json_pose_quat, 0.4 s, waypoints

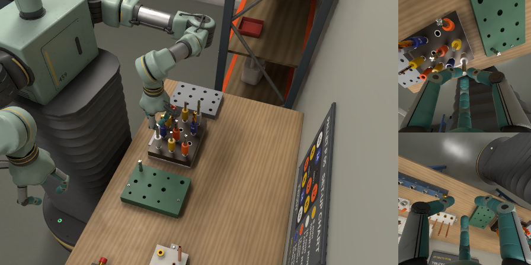R 281 -353 280, 0 0 -100, 0 100 0, 45, tips 0 -31 146, 26 15 146, -26 15 146. L 375 28 182, 0 0 -100, 24 -97 0, 10, tips 0 14 146, 11 -6 146, -11 -6 146. Base. Camera 759 -586 1041, -22 58 -78, 91 41 5
{"right": {"position": [0.281, -0.353, 0.280], "rotation": [0.002, 0.000, -1.000, 0.000], "gripper": 0.045, "thumb": [0.000, -0.031, 0.146], "index": [0.026, 0.015, 0.146], "middle": [-0.026, 0.015, 0.146]}, "left": {"position": [0.375, 0.028, 0.182], "rotation": [0.001, -0.992, -0.123, -0.002], "gripper": 0.010, "thumb": [0.000, 0.014, 0.146], "index": [0.011, -0.006, 0.146], "middle": [-0.011, -0.006, 0.146]}, "base": [0.000, 0.000, 0.000]}

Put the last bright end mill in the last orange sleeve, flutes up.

{"right": {"position": [0.280, -0.353, 0.280], "rotation": [0.001, 0.000, -1.000, 0.000], "index": [0.026, 0.015, 0.147], "middle": [-0.026, 0.015, 0.147]}, "left": {"position": [0.367, -0.044, 0.164], "rotation": [0.002, -0.992, -0.123, -0.001], "gripper": 0.028, "thumb": [0.000, 0.021, 0.146], "index": [0.019, -0.011, 0.146], "middle": [-0.020, -0.011, 0.146]}}
